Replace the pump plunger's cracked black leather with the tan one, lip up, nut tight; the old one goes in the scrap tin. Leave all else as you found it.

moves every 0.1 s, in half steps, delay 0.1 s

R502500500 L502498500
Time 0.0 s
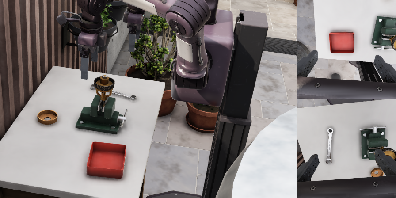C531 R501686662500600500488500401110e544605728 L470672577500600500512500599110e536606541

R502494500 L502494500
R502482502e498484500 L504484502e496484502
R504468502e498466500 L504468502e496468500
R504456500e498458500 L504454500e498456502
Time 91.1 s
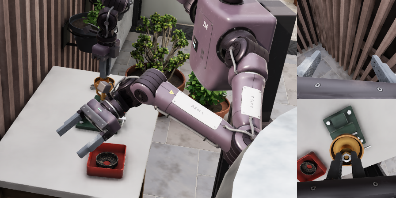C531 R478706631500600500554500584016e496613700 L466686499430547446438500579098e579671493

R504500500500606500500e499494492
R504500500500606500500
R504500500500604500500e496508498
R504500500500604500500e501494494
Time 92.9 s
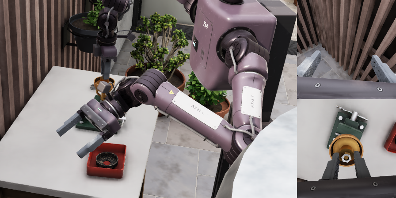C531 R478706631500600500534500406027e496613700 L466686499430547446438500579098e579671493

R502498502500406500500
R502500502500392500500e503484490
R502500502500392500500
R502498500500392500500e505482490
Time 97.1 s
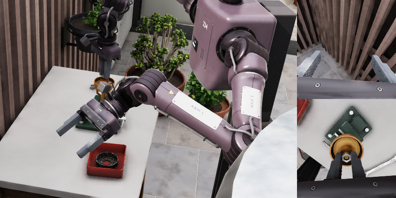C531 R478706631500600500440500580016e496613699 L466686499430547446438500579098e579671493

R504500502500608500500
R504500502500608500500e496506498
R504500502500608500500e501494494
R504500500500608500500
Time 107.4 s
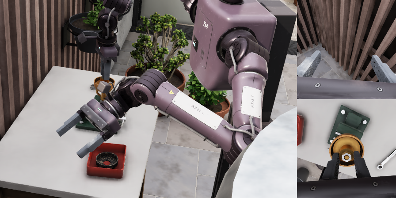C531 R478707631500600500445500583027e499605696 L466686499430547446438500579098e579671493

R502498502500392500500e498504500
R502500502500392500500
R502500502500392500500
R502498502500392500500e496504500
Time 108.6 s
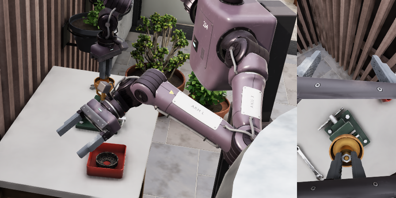C531 R478706631500600500436500423017e499604695 L466686499430547446438500579098e579672493

hold
hold
R502500502500546500500
R502500502500592500500
R502500502498608500500e491518507
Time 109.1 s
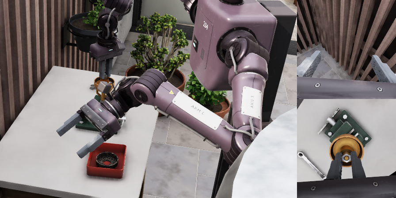C531 R478706631500600501414500450016e498606696 L466686499430547446438500579098e579672493

R502500502498608500500
R504500504500608500500
R504500504500608500500
R504500502500608500500e492516503
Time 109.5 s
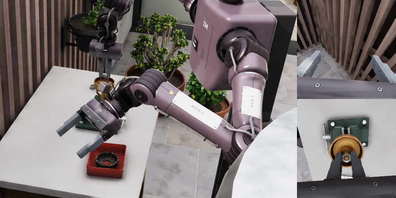C531 R478706631500600500402500520016e497609698 L466686499430547446438500579098e579671493

R504500502500608500500
R504500502500608500500
R504500502500608500500e494516501
R506500503500608500500
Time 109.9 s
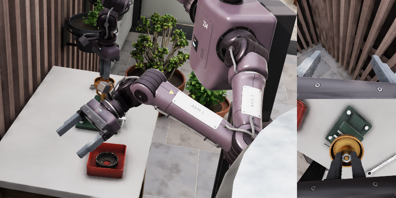C531 R478706631500600500458500591016e496613699 L466686499430547446438500579098e579671493

R506500503500608500500e500496498
R506500503500608500500
R506500503500606500500e496508498
R506500501498608500500e498500496
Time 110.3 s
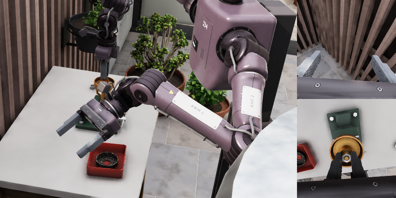C531 R478707631499600500539500592016e495614699 L466686499430547446438500579098e579671493

R506500501498608500500e501494494
R504500500498608500500
R504500500500608498500e496506500
R504500500500608498500e499494492
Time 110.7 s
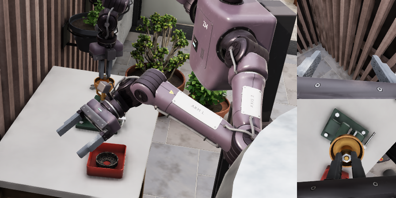C531 R478707631500600500591500542016e496614700 L466686499430547446438500579098e579671493

R504500500500608500500
R504500500500608500500e496508500
R504500500498608500500e500496496
R502500500498608500500e500496496
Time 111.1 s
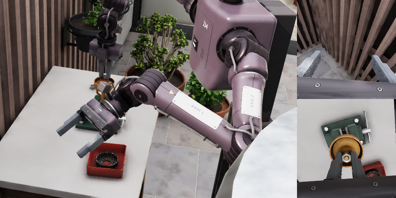C531 R478707631500600500588500452016e496613699 L466686499430547446438500579098e579671493

R502500500500604500511
R502500500500586500500
R502500500500566500500
R502500500500536500500
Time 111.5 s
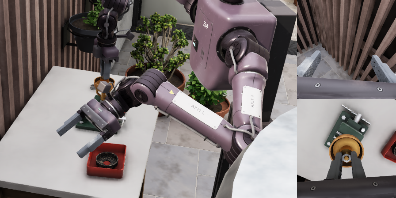C531 R478707631500600501544500410016e495615699 L466686499430547446438500579098e579671493

hold
hold
R502498502498500502500
hold
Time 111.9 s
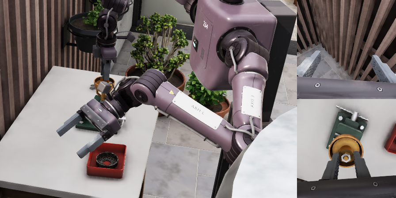C531 R478707631500600500535500406027e495616700 L466686499430547446438500579098e579671493

R502498504500500500500
hold
hold
R502500500500456500500e503486494
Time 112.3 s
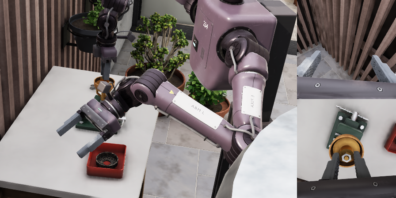C531 R478707631500600500535500406027e495616700 L466686499430547446438500579098e579671493

R502500502500412500500
R502498502500398500500
R502498502500398500500e503484492
R502500502500398500500
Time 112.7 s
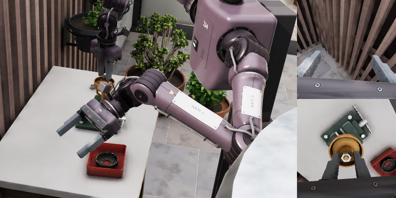C531 R478707631500600500583500445027e496613699 L466686499430547446438500579098e579671493

R502498502500396500500
R504498502500396500500e505484490
R502498502500398500500
R502500502500398500500e505482488
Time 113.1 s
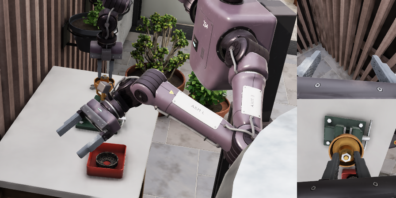C531 R478707631500600500598500521027e497610698 L466686499430547446438500579098e579671493

R502500502500398500500
R502498502500396500500
R502498502498396500500
R502500502498398500500e500498498
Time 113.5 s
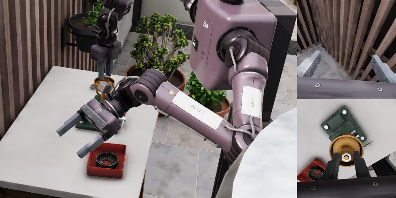C531 R478707631500600500545500589027e498605696 L466686499430547446438500579098e579671493

R502500502500398500500
R502498502500396500500
R502498502500398500500e498506500
R502500502500398500500
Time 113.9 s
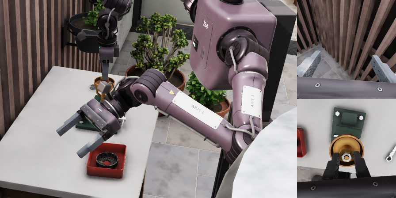C531 R478707631500600501469500595027e499605696 L466686499430547446438500579098e579671493

R502500502500396500500
R502498502498398500500e498502502
R504498502500400500473
R502500502500416500500
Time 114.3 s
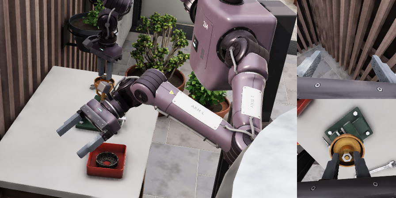C531 R478707631500600500411500545027e499605696 L466686499430547446438500579098e579671493

R502498502500438500500e498502498
R502498502500466500500
hold
hold
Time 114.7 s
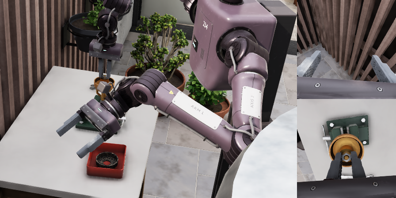C531 R478707631500600501401500517017e499605696 L466686499430547446438500579098e579671493

hold
hold
R504500500498546500500
R504500500498590500500
R504500500500604500500
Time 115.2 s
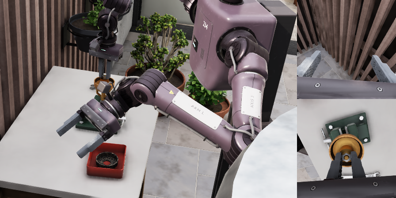C531 R478707631500600500408500539016e499606696 L466686499430547446438500579098e579671493

R504500500500606500500e491516505
R504500500500606500500
R502500502500606500500
R502500502498606500500e493518505
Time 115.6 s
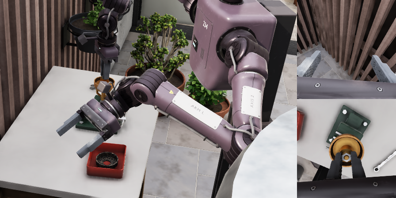C531 R478707631500600501474500597016e496611698 L466686499430547446438500579098e579671493

R502500502500606500500
R502500502500606500500
R502500502500606500500e494516501
R504500502500604500500e500496496
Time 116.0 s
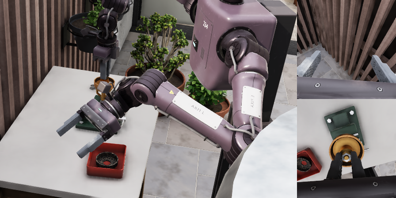C531 R478707631500600500553500585016e495614699 L466686499430547446438500579098e579671493

R504500502500604500500e501494494
R504500502500606500500
R504500502500606500500e496508500
R504500502500604500500e501494494
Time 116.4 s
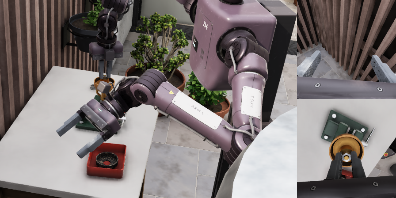C531 R478707631500600500598500520016e495614699 L466686499430547446438500579098e579671493

R504500502500600500500
R504500502500584500500e496506498
R504500502500564500512
R504500502500540500500
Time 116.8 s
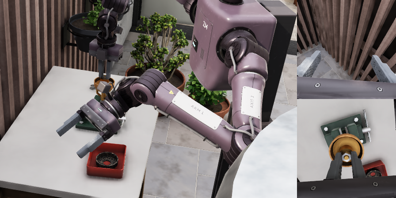C531 R478707631500600500593500463018e495614699 L466686499430547446438500579098e579671493

R504500502500520500500
hold
hold
hold
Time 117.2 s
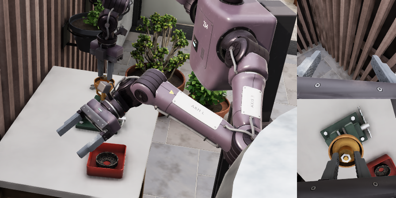C531 R478707631500600501587501451029e495615699 L466686499430547446438500579098e579671493

hold
hold
R502484502e506482497
R502470504500498500500e514466497
R504464521500482500500e521470514
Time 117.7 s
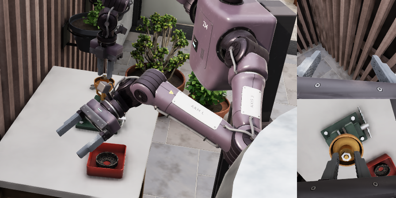C531 R478704631500600500587500451029e497611699 L466686499430547446438500579098e579671493

R506468541500464500522e526480535
R507488563498452500500
R508512579500446500500
R507528583500442500500
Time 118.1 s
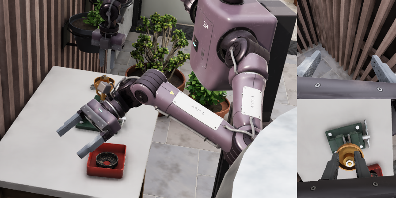C531 R479701641500600500598500478029e502609707 L467686499430547446438500579098e579671493

R508536579500442500500
R508540577502442500500e531526552
R508542575502442500500e531526546
R509544571500442500500e533532546
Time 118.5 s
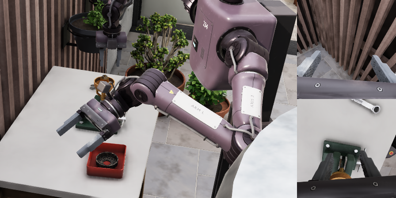C531 R480710661500600500596500528051e512617724 L466686499430547446439500579098e579671493

R509546571500442500500e533548548
R509548571500442500500e535560546
R509552569502444500500e538566544
R507554565502444502500e538562536
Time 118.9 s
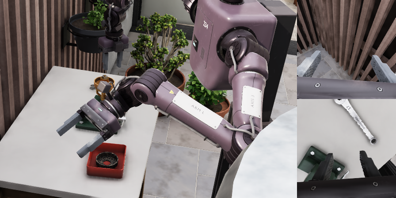C531 R482720675501600500578500562051e518626733 L466686499430547446439500579098e579671493

R506552561500446502500e539550528
R507548551500452500500e532540521
R506544541500458500500e521530512
R503538526500466500500e509520507
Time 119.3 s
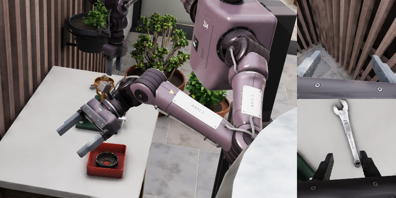C531 R483732687501600500549500587051e527638740 L466686499430547446438500579098e579671493

R502530516502474502500e502512504
R503516508502486502500
R502504502500496500500
hold
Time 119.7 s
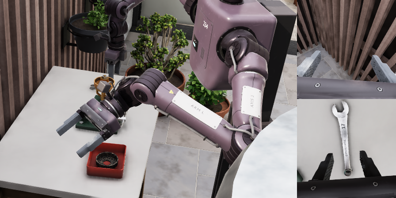C531 R483737691500600500534500594051e530641741 L466686499430547446438500579098e579671493

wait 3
R504498498
R504498496
hold
hold
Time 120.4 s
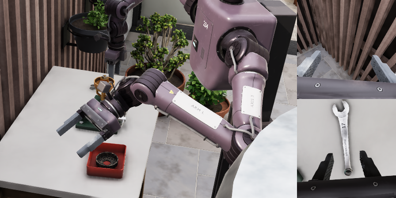C531 R483737690500600500534500594051e529641741 L466686499430547446438500579098e579671493

hold
R502522500500500500488
R500548500
R502556500
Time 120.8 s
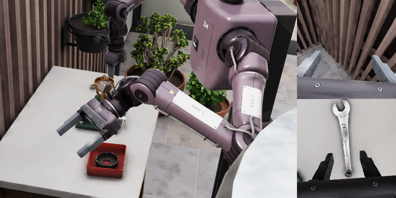C531 R483741690500600500534500594051e529641740 L466685499430547446438500579098e579671493

R500554498e481516490 Le498498500
R502546498e485518492
R504538500e485514490
R500528498500498502500
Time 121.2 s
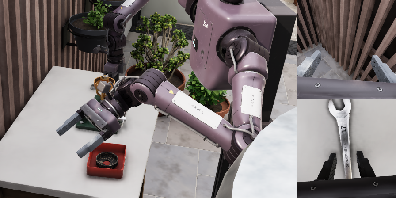C531 R483753690501600500535500594039e524644738 L466686499430547446438500579098e579671493

R500520500500498502462
R502510500
R502504500
hold
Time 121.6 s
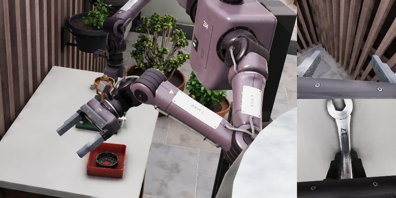C531 R483757690500600500534500594018e523646737 L466686499430547446438500579098e579671493

hold
hold
R505474494500484500500
R507444489500466500500
R510422481500454500500
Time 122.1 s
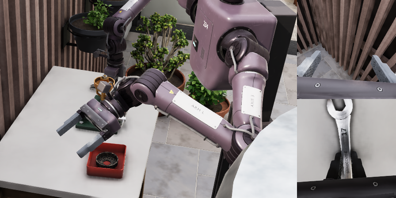C531 R483753689500600500525500597017e525645738 L466686499430547446438500579098e579671493

R515412475500446500500
R515406469500442498500
R514406465500442498500
R512414465500444500500
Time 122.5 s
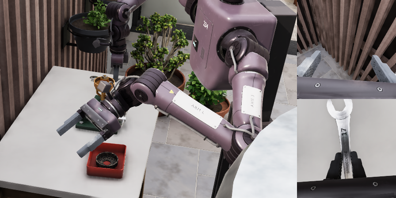C531 R486733683500600500483500599017e527642740 L467685499430547446438500579098e579671493

R512422465500448500500e483476490
R514428463500452500500e477460486
R512430463500454500500e476442481
R512430463500454500500e476436475
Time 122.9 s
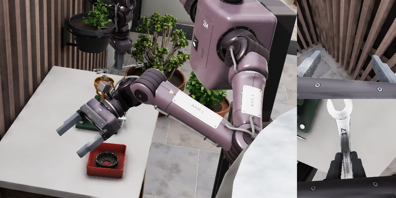C531 R488718676500600500450500587017e524637738 L466686499430547446438500579098e579671493

R513434457500452500500e473440469
R511440449500450500500e470442465
R505464448500456500500e464450458
R501492452500466500500e462464458
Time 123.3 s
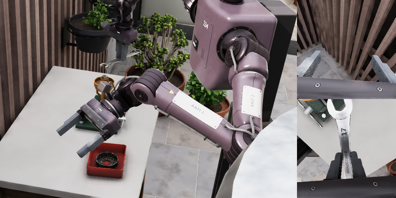C531 R490704666500600500422499562017e519623732 L466686499430547446438500579098e579671493

R498510464498480500500
R498518478
R499512492
R502502500
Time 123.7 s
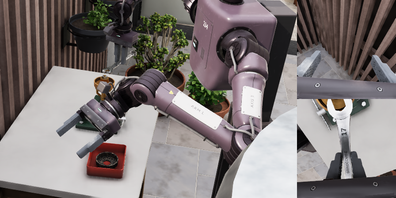C531 R490705658500600500412500548017e512619725 L466686499430547446438500579098e579671493

hold
R502498500500500500500
hold
hold
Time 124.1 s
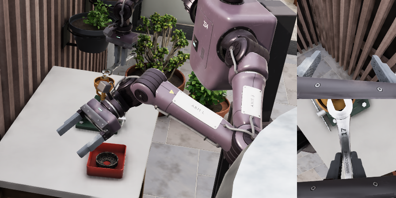C531 R490706658500600500412500548017e512619725 L466686499430547446438500579098e579671493

R500498496
R499500492
R499500488
R499500488
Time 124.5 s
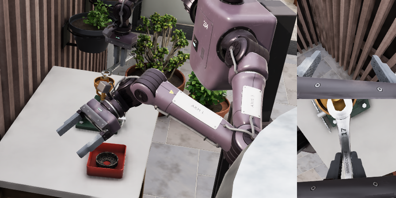C531 R489706657500600500412500548017e511618724 L466686499430547446438500579098e579671493

R499500490
R499500492
hold
R502498500
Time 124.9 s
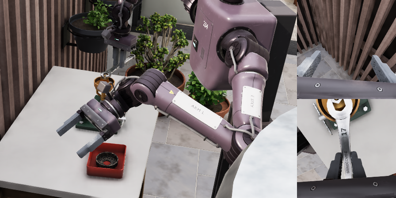C531 R489706654500600500412500548017e509617722 L466686499430547446438500579098e579671493

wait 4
R502498502
hold
hold
R500498496
R501500490500504500500
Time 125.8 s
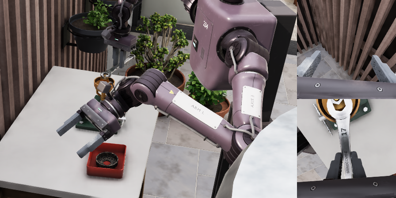C531 R489706654500600500412500548017e509617722 L466686499430547446438500579098e579671493

R512500485500518500500
R522498482500532500500
R526498483500536500500
R526498481498538500500
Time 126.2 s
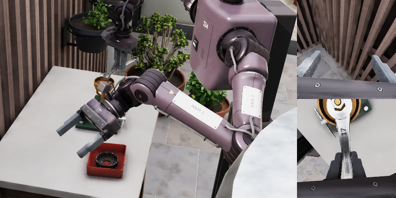C531 R491706651500600501419500559017e507617719 L466686499430547446438500579098e579671493

R525498476498540500500e490488481
R525498474498538500500e488488479
R521498474498536500500
R519498476498532500500
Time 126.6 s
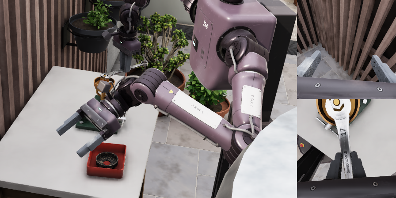C531 R495706647500600501439499579018e505615716 L466685499430547446438500579098e579671493

R512498483498520500500
hold
hold
R510498483498516498500
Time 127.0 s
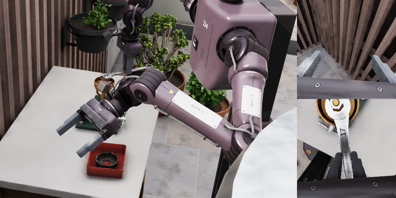C531 R497706644499600501450499587018e503614714 L466686499430547446438500579098e579671493

R515498473498532500500
R516498467498536500500
R516498465498536500500
R512498465496536500500
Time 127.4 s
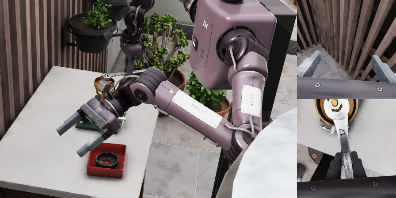C531 R499706641500600502469498595018e500614708 L466685500430547446438500579098e579671493

R510498463496536500500
R508498463496534500500
R508498465496528500500
R505498472496518500500
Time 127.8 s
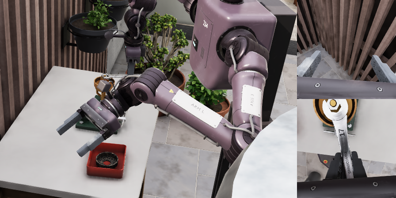C531 R501706636500600502493498600019e497614703 L466685500430547446438500579098e579671493

hold
hold
hold
R500496498494488499500e511496513
